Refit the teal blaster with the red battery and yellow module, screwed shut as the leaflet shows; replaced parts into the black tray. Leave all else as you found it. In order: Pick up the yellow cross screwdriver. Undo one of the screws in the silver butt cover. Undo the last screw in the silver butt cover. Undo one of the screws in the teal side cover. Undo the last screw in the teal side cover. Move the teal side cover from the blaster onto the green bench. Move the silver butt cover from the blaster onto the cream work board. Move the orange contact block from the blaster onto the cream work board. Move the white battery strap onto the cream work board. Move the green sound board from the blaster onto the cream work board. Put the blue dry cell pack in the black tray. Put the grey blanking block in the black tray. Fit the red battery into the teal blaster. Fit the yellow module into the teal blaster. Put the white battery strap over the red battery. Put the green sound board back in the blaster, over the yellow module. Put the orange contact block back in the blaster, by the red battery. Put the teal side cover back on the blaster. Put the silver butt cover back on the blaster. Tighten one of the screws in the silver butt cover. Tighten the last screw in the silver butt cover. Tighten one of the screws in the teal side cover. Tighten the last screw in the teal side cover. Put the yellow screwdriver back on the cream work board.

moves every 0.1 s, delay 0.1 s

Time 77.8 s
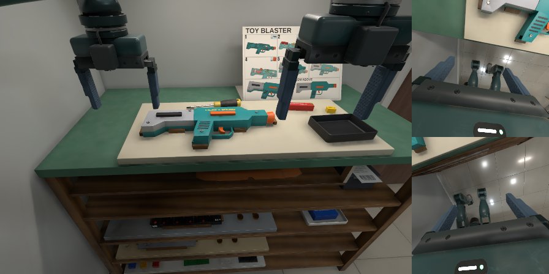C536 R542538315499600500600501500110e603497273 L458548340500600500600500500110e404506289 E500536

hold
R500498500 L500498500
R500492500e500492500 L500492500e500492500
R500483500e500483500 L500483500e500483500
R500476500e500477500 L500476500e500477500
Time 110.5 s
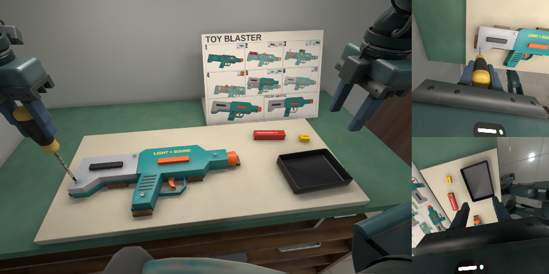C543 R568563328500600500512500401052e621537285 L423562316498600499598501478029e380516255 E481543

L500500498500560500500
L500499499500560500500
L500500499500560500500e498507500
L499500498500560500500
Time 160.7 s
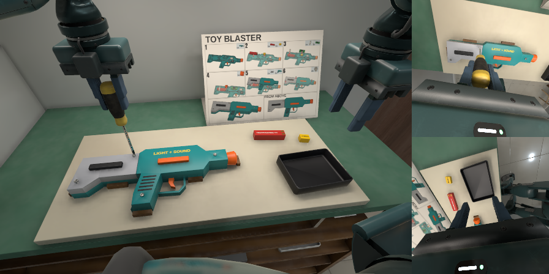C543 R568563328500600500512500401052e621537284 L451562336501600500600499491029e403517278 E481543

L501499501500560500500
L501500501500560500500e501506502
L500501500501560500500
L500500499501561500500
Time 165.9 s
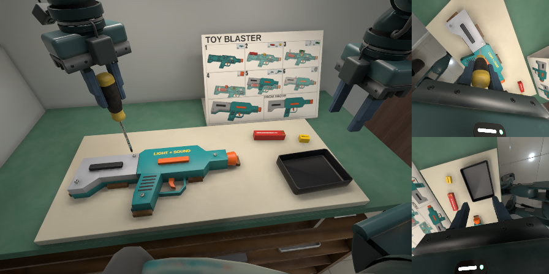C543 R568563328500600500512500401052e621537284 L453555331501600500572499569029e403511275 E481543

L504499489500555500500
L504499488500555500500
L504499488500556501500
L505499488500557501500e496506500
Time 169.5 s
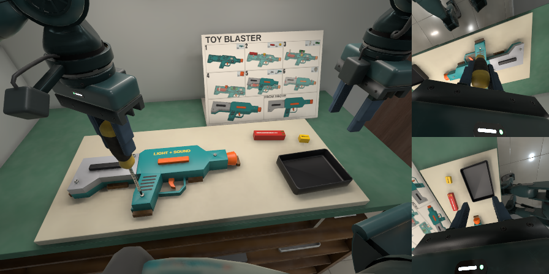C543 R568563328500600500512500401052e621537284 L463563307501600500409501542029e396522274 E481543

L500506500500489500500
L500505500500478500500
L500505500500472500500e500495498
L500505500500471500500e500495498
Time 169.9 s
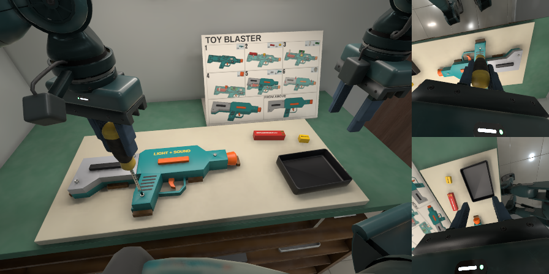C543 R568563328500600500512500401052e621537285 L463564307501600500402501518029e395521274 E481543

L500505500500471500500e500495498
L500504500500471500500
L500504500500471500500
L500504500500470500500
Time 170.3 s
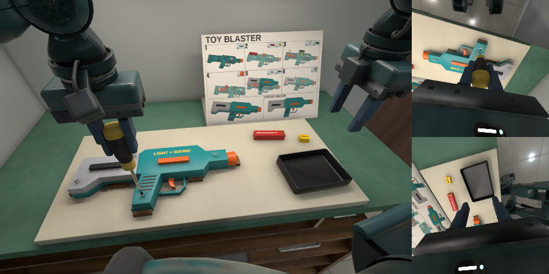C543 R568563328500600500512500401052e621537285 L463564307500600500402500481029e395519273 E481543

L500504501500471500500
L500504501500471500500e499494497
L500504501500471500500e500493497
L500504500501470500500e499494497
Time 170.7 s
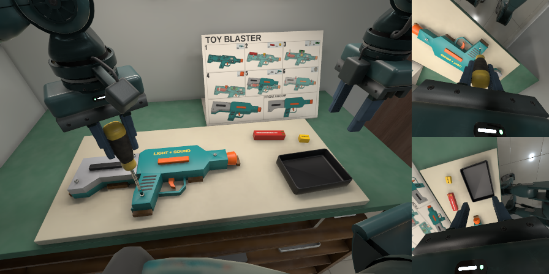C543 R568563328500600500512500401052e621537285 L463564307500600500418500443029e396517272 E481543

L500504500501471500500e499497498
L499504501501471500500e500496498
L499504501500471500500e500495497
L500504501500469500500e501494498
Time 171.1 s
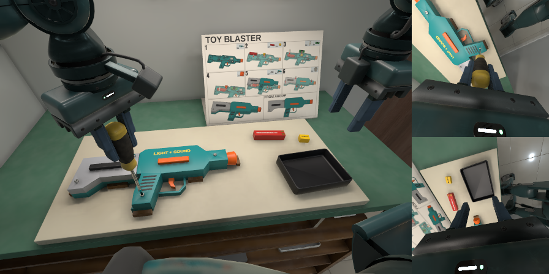C543 R568563328500600500512500401052e621537285 L463564307500600500453500412029e396513271 E481543

L500504501501461500500e501492497
L500504501501452500500e502489496
L500504501501447500500e503489496
L500504501500445500500e503488496
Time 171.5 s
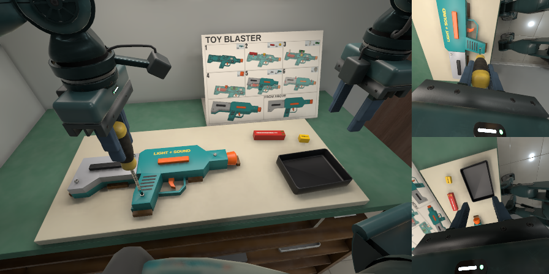C543 R568563328500600500512500401052e621537285 L463564307500600500515500401029e397509270 E481543

L500504501500445500500e504488496
L500504501501446500500e504487495
L500504501501445500500e505487495
L500504501500445500500e506487495
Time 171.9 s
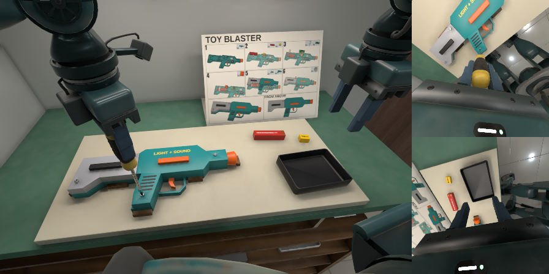C543 R568563328500600500512500401052e621537285 L463564307500600500581501442029e399503268 E481543

L499504502500446500500e506487495
L499504501500445500500e506487495
L499504501501445500500e507486494
L500503501501445500500e508485494
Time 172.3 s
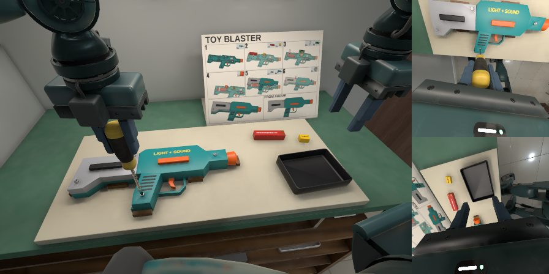C543 R568563328500600500512500401052e621537285 L463564307500600500599500516029e401498265 E481543

L500503501500446500500
L500503501500446500500e510485493
L499503501500445500500
L500503501501449500500
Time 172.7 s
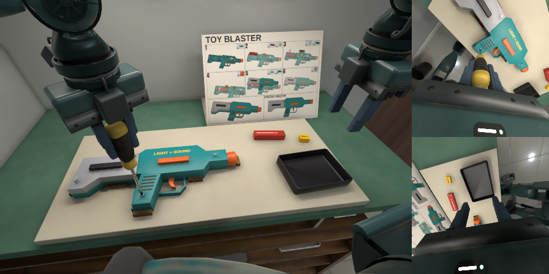C543 R568563328500600500512500401052e621537285 L463564307500600499558501581029e405491262 E481543

L500503500501468500500e508489495
L500503500501487500500
hold
hold
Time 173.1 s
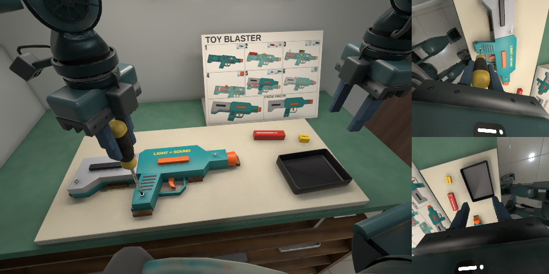C543 R568563328500600500512500401052e621537285 L463564307499600499533501595029e407489261 E481543

L500500500
L499497500500504500500
L500496500500524500500
L500498500500546500500e490513506
L500500499500558500500
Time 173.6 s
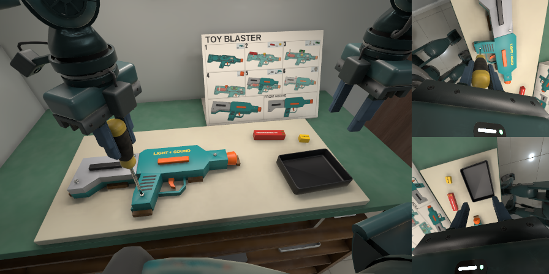C543 R568563328500600500512500401052e621537284 L463563307499600500545501589029e406490261 E481543

L500500499500560501500e490516508
L500500499500560501500
L500500499500560501500e492516508
L500501500500560500500
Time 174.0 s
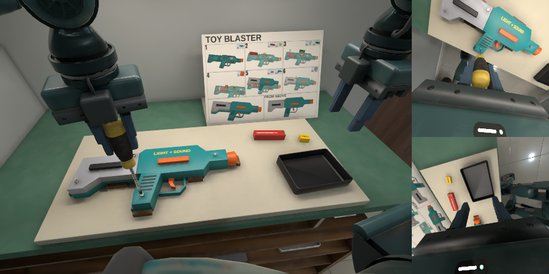C543 R568563328500600500512500401052e621537284 L463563307499600500599501514029e401499265 E481543

L500500500500560500500e493515506
L500500500500560501500
L500500499500560501500e495514506
L500500499500560500500
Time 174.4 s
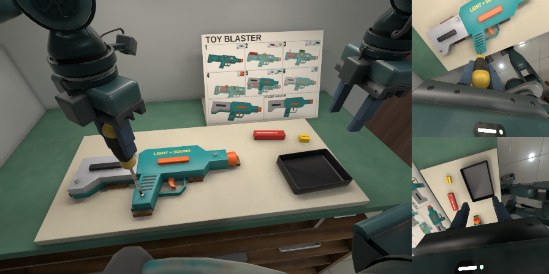C543 R568563328500600500512500401052e621537284 L463563307499600501581501441029e399504267 E481543

L499500500500560500500e496514505
L499500500500560501500
L500500500500560501500e498513505
L500500500500560500500
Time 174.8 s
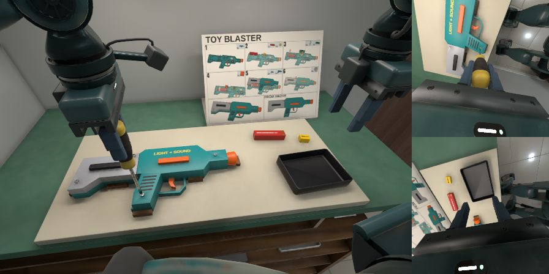C543 R568563328500600500512500401052e621537284 L463563306500600501507501400029e396510270 E481543

L499500500500559500500e498512504
L499500500500559500500
L500500500500560501500
L500501500500561501500e500512505
